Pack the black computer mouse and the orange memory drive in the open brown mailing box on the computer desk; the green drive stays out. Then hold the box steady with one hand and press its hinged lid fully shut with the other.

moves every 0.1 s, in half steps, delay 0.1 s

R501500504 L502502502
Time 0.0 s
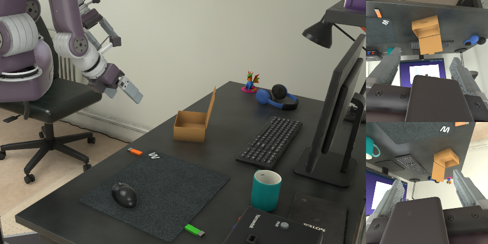C524 R469603517550573547422513562094e423495501 L434597636567573486543477588094e380491625

R502506502 L501506504
R502518502e500518492 L501518504e494514491
R503534505e499534494 L502534502e494530491
R503548505e502546492 L502548502e497540493
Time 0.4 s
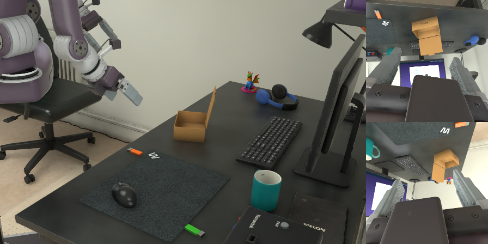C524 R469607517550573547422513562094e423499501 L434600636567573486543477587094e380495625

R502552502e506550489 L501554504e498546498
R502548502e502546490 L502550502e495544493
R501546504e499546494 L502548502e494542491
R501544504e497546495 L501544504e494540489
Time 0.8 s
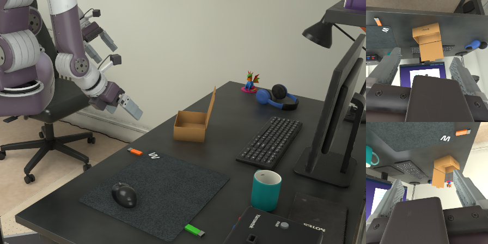C524 R469618517550573547422513562094e424509500 L434611636567573486543477587094e381505626

R502546502e497546493 L501544504e494540491
R502538502e495540497 L502538502e491536486
R502524502e488528500 L502526502e487526481
Le489510484
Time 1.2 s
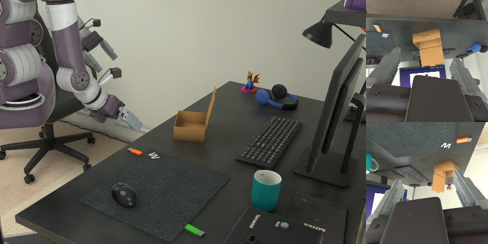C524 R469626517550573547422513562094e423517501 L434619636567573487543477587094e380513625

hold
R501502504
hold
hold
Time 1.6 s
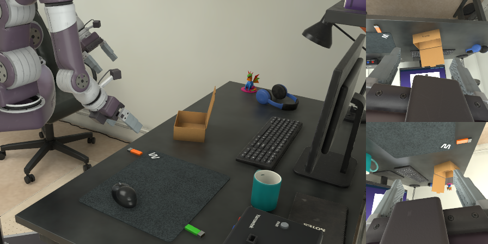C524 R469626517550573547422513562094e422517501 L434619636567573486543477587094e380514624

R493510503480490506500 L500504498511516506500
R485520503463480513500 L499506496522530511460
R483524503452474517500 L501508496528538512460
R484526499448472516500 L499508494530542514468
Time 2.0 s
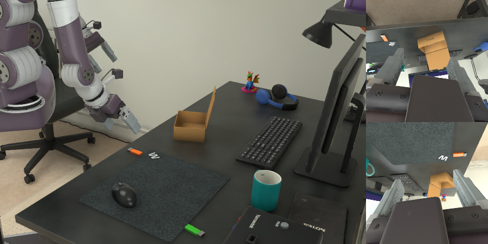C524 R467629518541583538416518551094e421516505 L434620635561578485556470577067e380513623

R485528495448472514500 L500508492532546514500
R485530493448474514500 L500510492532548512500
R485532493446472514500 L499510494534548513500
R487534491447470512500 L499510494534546513500
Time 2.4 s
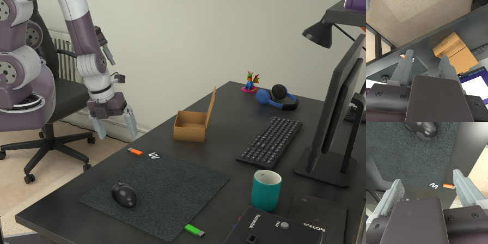C524 R463636516525597505405524520094e423515516 L433621633546588488584462539051e381511620

R490534490447470510500 L501510494535548511500
R492534490447470508500 L501510494533548509500
R496534491448470504500 L501508494533548509500
R498534489451468502500 L501510494533548509500
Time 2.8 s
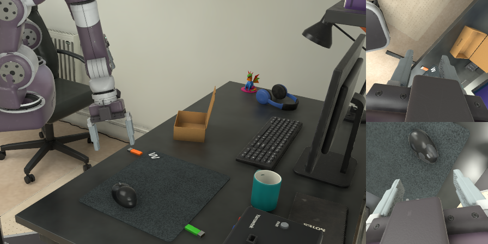C524 R461643514522595476402521492094e427520523 L433623631538592495593462502051e382511617

R500534490451466502500 L503510495533550507500
R502536490451466501500 L505510495532550504500
R502538490451464499500 L505512493532550504500
R504538493455464499500 L505512493532550504500
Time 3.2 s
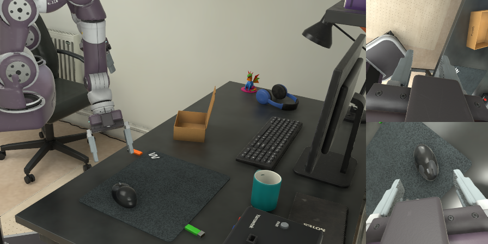C524 R461652511533578447410510458094e436537540 L434625629534594507584473454051e384511614

R501544494467472500500 L505512493530550502500
R499548494479484502500 L506514491529552500500
R499532496489494502500 L508514489529552500500
R500512500 L510514490527554499500
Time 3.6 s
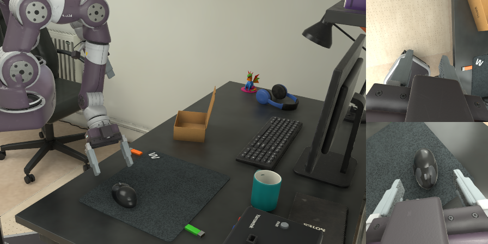C524 R460660509540568439416500445094e439550547 L435627627537592514563486424051e383513612

L511516488525554497500
L509518485524554494500
L511522484520556494500e518510500
L514524480516556493500
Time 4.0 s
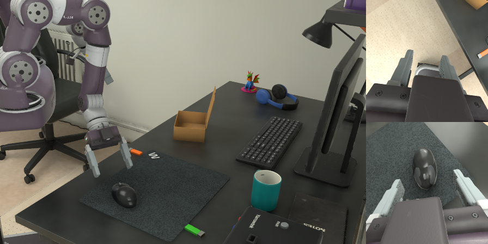C524 R460660509541568439417500445094e440552548 L437631623547587514522504402051e383518611

L515528476512558490500
L514530472507558487500
L516534469499558484500
L519538465490554480500
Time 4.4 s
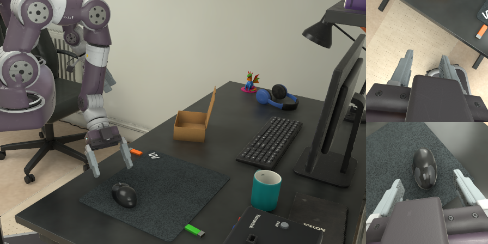C524 R460660509540568439417500445094e440552548 L440636617556583499485509402051e388521613

R501502504 L520542461480550478500
L518542461476544477500
L514538468482530486500
L510532480493516496500
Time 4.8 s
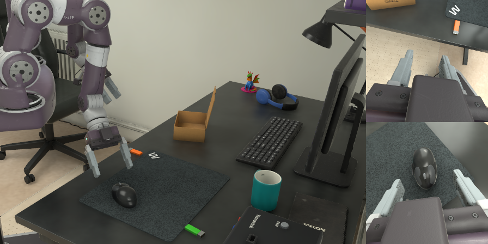C524 R460660509540568439417500445094e440552548 L444645607562571466451501413051e404536626

L506518491
Le535504511
R502500502 L501502504
Le525500509
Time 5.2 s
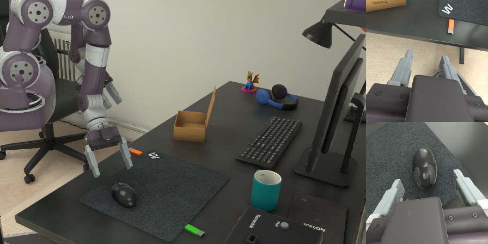C524 R460660509540568439417500445094e440552548 L445647605561571464449501414051e407538627

Le521500508
hold
hold
hold
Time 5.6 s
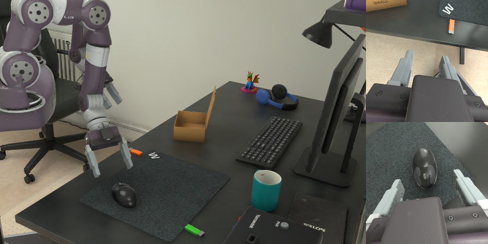C524 R460660509540568439417500445094e440552548 L445648606561571464449501414051e409538628

hold
L503502505
R503502505 L503504507
hold
R501500504
hold
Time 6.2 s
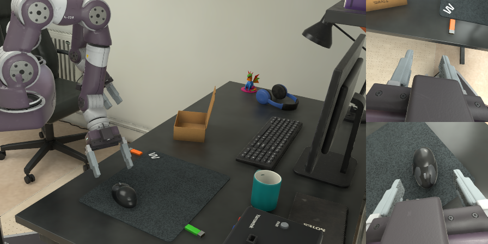C524 R461660510540568439417500445094e440552548 L445648606561571464449501414051e410538629

hold
R520516482
R536530460
R542536451
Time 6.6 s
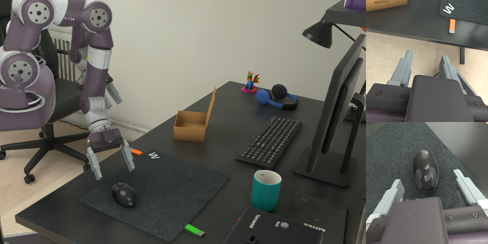C524 R463663507540568439417500445094e442553546 L445648606561571464449501414051e410538629

R542536451
R540532451
R536530452
R525526468
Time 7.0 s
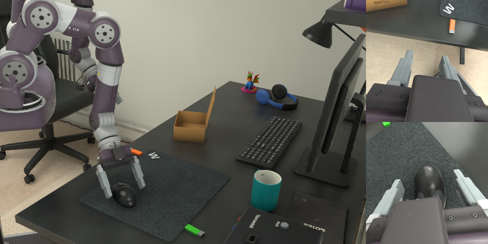C524 R473671494540568439416500445094e451562531 L445648606561571464449501414051e410538629

R513522484
R507512497
hold
hold
